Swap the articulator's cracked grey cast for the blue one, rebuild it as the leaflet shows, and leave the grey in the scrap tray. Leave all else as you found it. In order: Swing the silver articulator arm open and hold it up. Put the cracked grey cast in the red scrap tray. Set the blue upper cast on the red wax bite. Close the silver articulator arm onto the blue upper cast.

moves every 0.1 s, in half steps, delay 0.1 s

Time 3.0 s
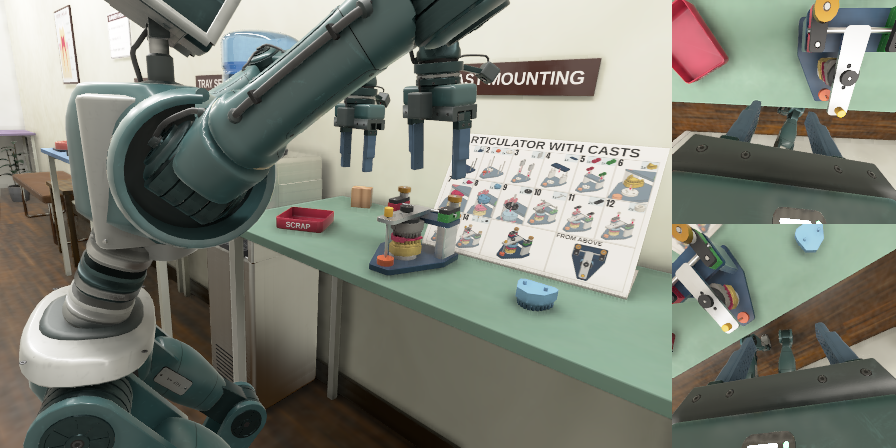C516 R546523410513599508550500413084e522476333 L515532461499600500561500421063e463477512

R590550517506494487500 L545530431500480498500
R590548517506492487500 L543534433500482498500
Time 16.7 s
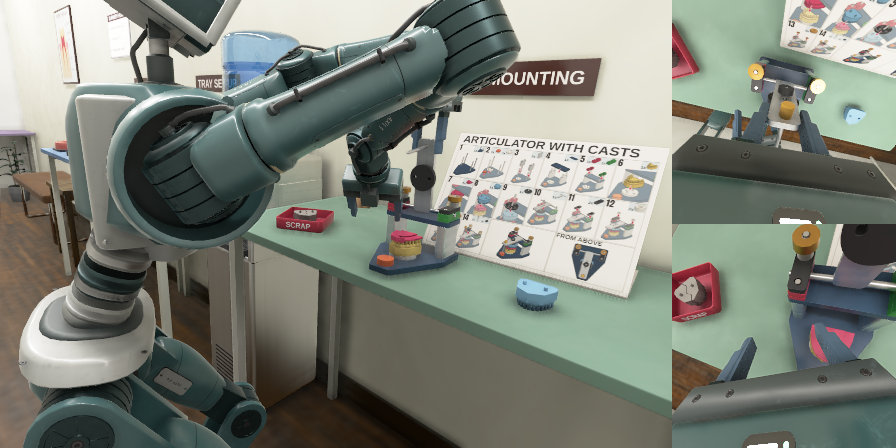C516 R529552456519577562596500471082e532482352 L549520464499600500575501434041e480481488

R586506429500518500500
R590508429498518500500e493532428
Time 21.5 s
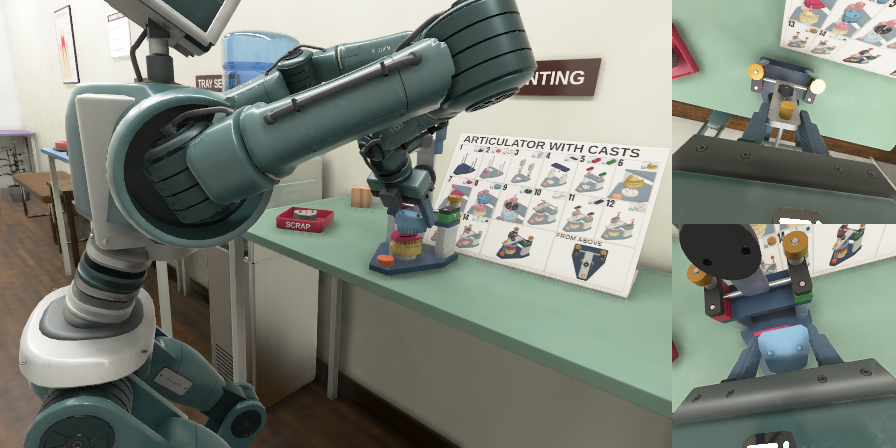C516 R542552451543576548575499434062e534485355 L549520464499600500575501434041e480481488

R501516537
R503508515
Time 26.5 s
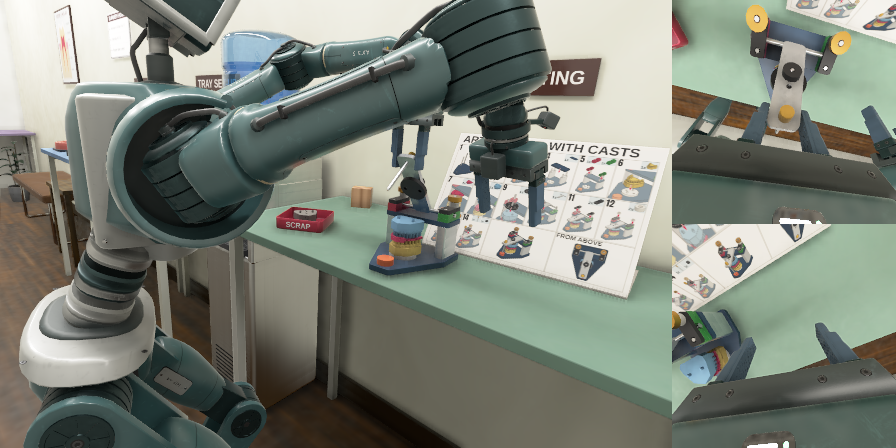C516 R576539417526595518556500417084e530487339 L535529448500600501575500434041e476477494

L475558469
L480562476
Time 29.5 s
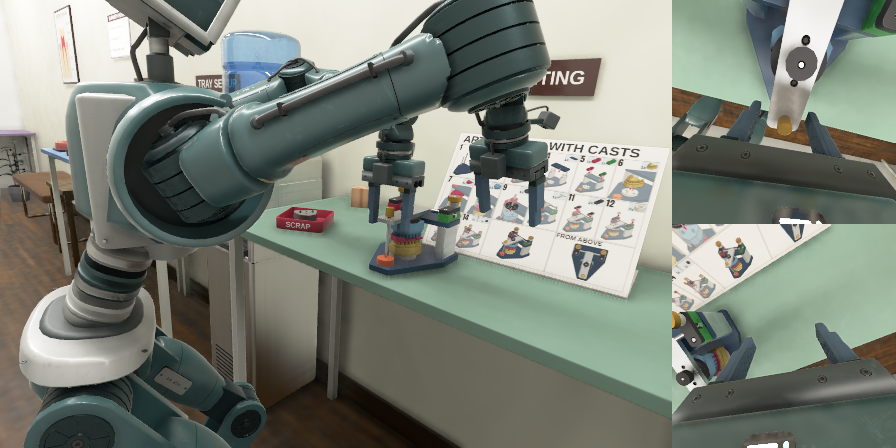C516 R576539417526595518556500417084e530486339 L528554440500600500575500434062e479485495

L500470500
L498444500e487472495
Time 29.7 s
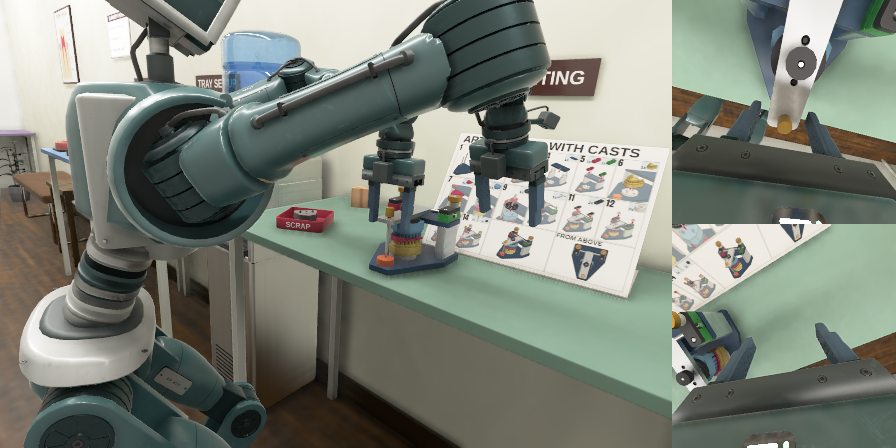C516 R576539417526595518556500417084e530486339 L528551439500600500575500434062e479484495

L494424501e480462496
L479416504e473460503
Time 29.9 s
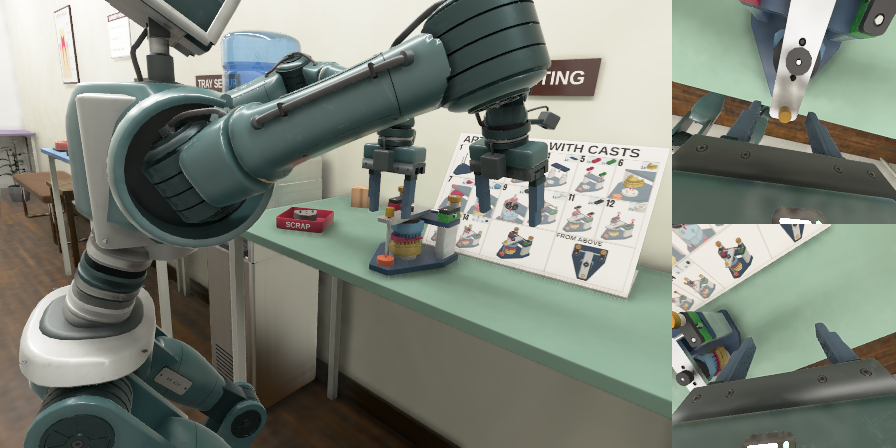C516 R576539417526595518556500417084e530486339 L528546440500600500575500434062e478482495

L461418511e465460516
L453430512
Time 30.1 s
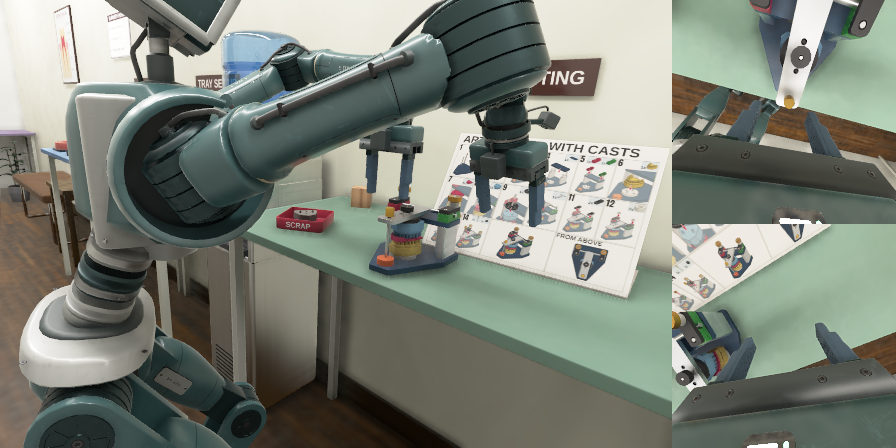C516 R576539417526595518556500417084e530486339 L525537440500600500575500434062e475477495

L455444510
L468464508
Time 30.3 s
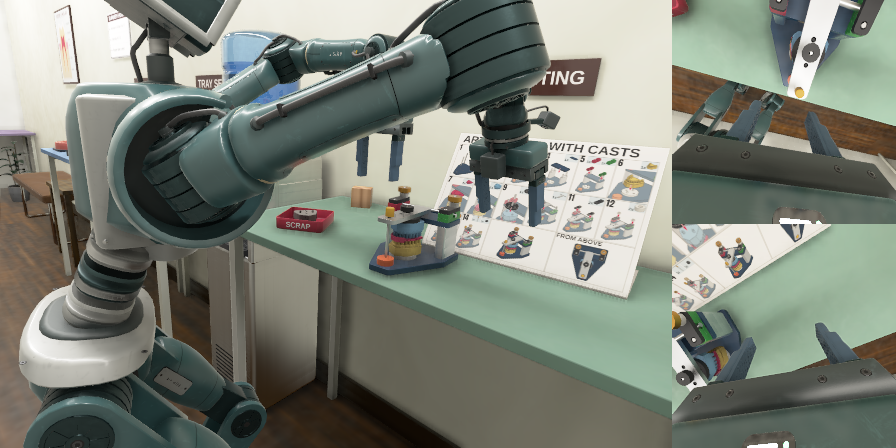C516 R576539417526595518556500417084e530486339 L520529442500600500575500434062e471473498

L485484503
hold
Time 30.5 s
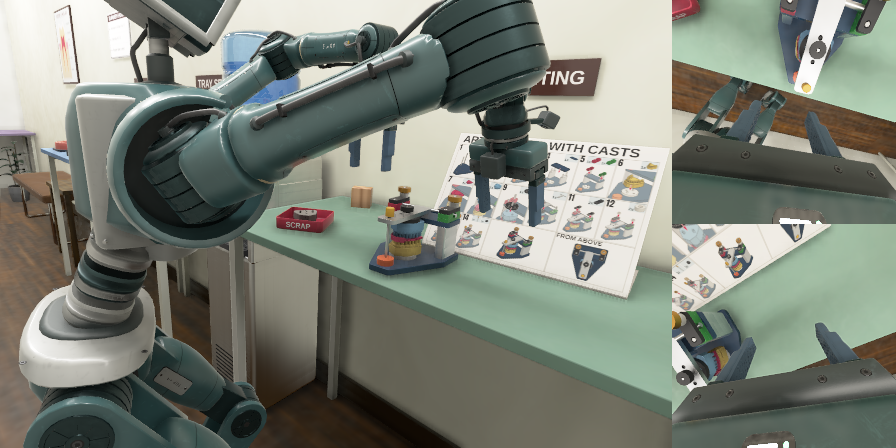C516 R576539417526595518556500417084e530486339 L517526442500600500575500434062e468471499

hold
hold
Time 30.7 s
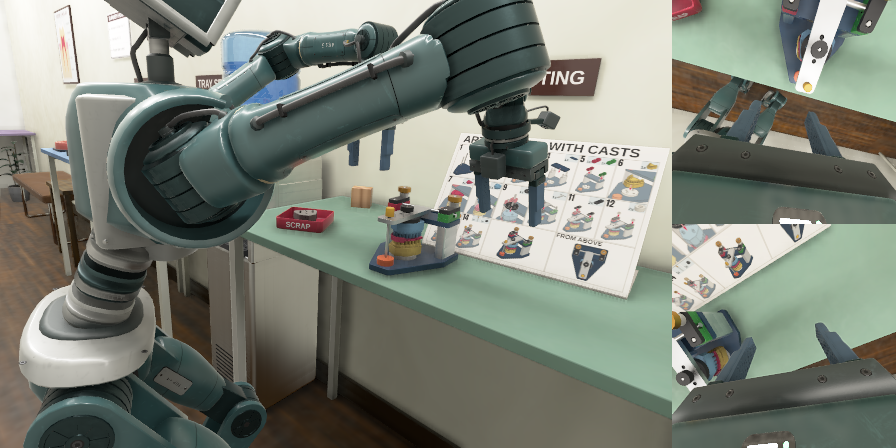C516 R576539417526595518556500417084e530486339 L517526442500600500575500434062e468471500

hold
hold
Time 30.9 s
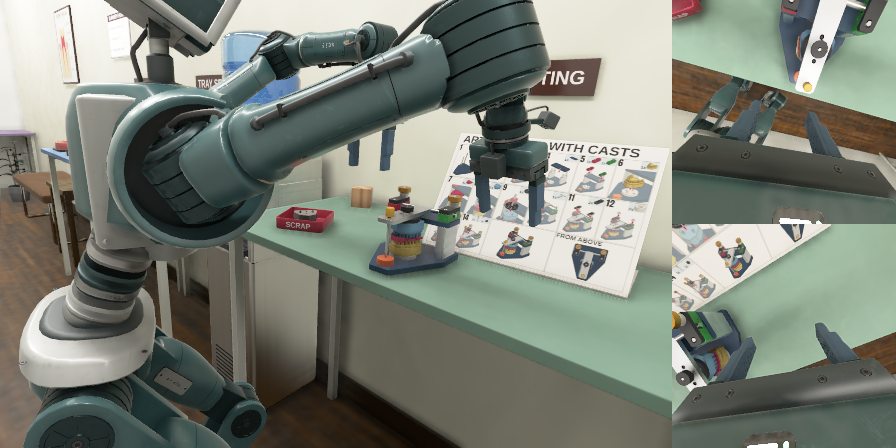C516 R576539417526595518556500417084e530486339 L517526442500600500575500434062e468471500

hold
hold
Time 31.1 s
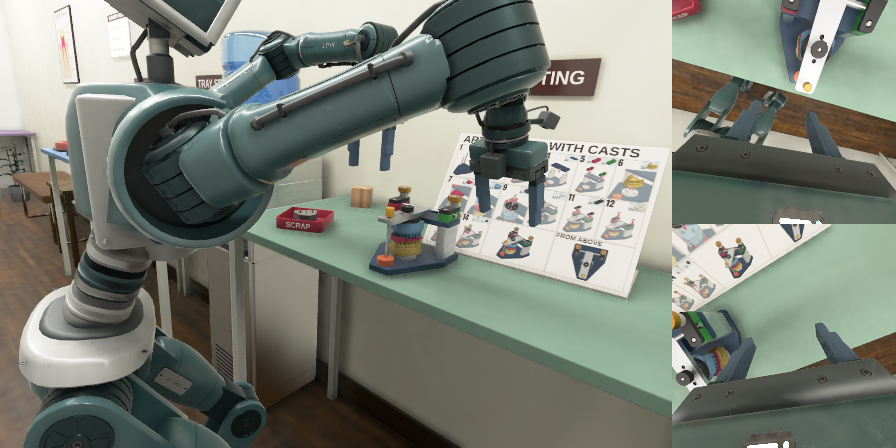C516 R576539417526595518556500417084e530486339 L517526442500600500575500434062e468471500

hold
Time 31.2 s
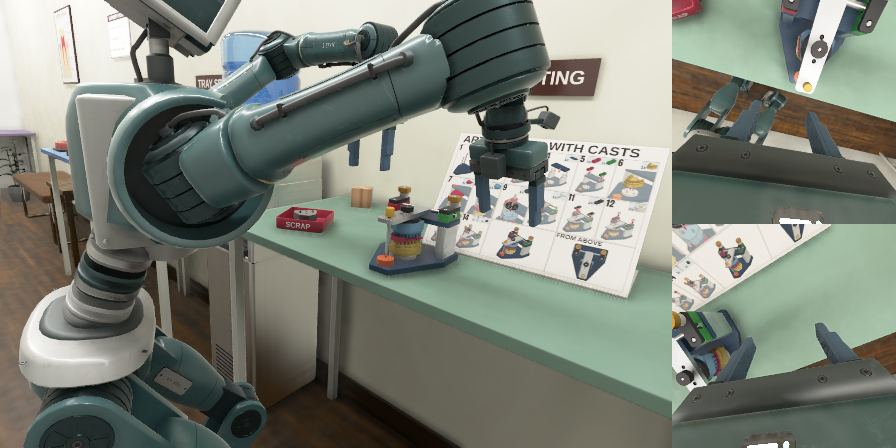C516 R576539417526595518556500417084e530486339 L517526442500600500575500434062e468471500

hold
hold
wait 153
done
